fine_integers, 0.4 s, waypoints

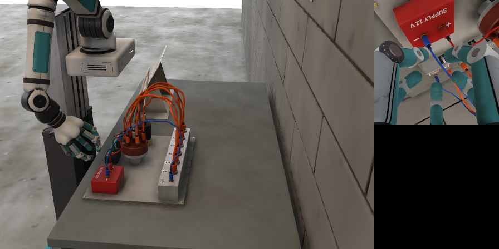R 133 -401 160, 53 27 -80, 77 25 59, 44, tips 0 -30 147, 28 -9 146, 17 24 146, -17 24 146, -28 -9 146. Base. Camera 569 -1590 832, -8 90 -42, 100 10 0
13317,-40070,15978,15720,22338,8049,4354,0,-3031,14658,2803,-868,14630,1742,2398,14623,-1741,2364,14613,-2806,-924,14647,0,0,0

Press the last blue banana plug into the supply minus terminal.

11025,-35088,22664,16497,21539,7320,4876,0,-3259,14655,3115,-977,14638,1953,2654,14635,-1950,2615,14623,-3129,-992,14649,-23,41,1
